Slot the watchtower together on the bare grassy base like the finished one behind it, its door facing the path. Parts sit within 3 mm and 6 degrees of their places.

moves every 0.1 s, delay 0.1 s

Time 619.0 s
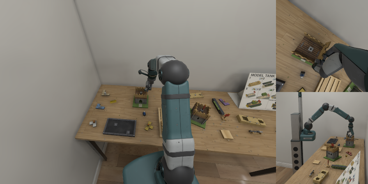C545 R519653401483579441523561575000t535537605i520535606m506543574e531556329

R499505499
R499505499
R500505500
R500505500
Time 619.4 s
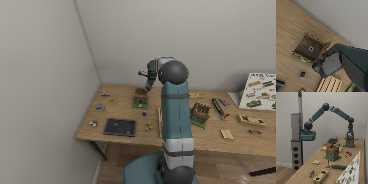C545 R519655401483579441523561575000t535537605i520535606m506543574e531557329

R500505500
R499504500
R499504500
R500503500
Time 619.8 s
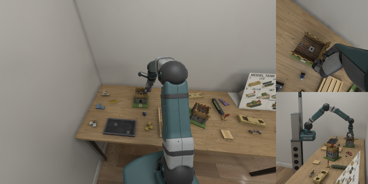C545 R519657401483579441523561575000t535537605i520535606m506543574e531557330

R500502500
hold
R500500500
hold
R500501500
R500503500
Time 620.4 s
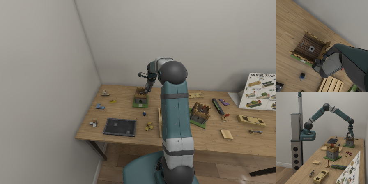C545 R519658401483579441523561575000t535537605i520535606m506543574e530558331

R500505500
R500506500
R500505500
R500503500
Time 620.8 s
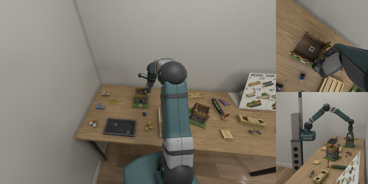C545 R519660401483579441523561575000t535537606i520535606m506543574e530558331

hold
hold
Rt504501498
hold
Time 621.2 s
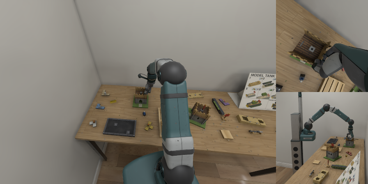C545 R519661401483579441523561575000t535536606i520535606m506543574e530559332

Rt504501499
Rt504500499
Rt504500499
Rt504500499
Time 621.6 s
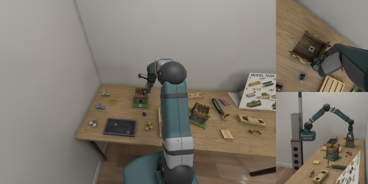C545 R519661401483579441523561575000t540537604i520535606m506543574e530559331

Rt504500499
Rt504500499
Rt504500499
Rt504500499
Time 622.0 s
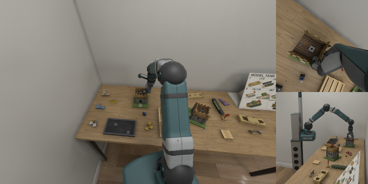C545 R519661401483579441523561575000t545537603i520535606m506543574e530559331

hold
hold
R501494499
R502487498
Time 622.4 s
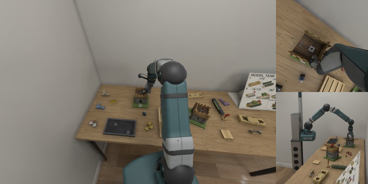C545 R519661401483579441523561575000t549537602i520535606m506543574e530559331

R503477496
R504471491
R510483476
R515501461500499500500
